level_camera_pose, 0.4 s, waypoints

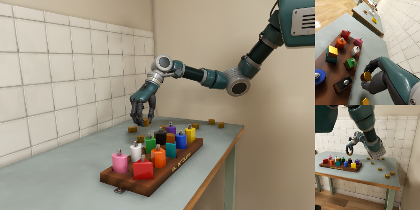R -50 206 798, -1 100 1, -70 0 -72, 24, tips 15 28 124, 24 67 125, 7 67 125, -10 42 56, -22 42 51. Base. Camera 316, 0 18 98, 100 3 0
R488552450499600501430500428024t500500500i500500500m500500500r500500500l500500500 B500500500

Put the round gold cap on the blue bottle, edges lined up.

R503548444500600500430500428009t502514496i499493499m499494498r500501500l501499500
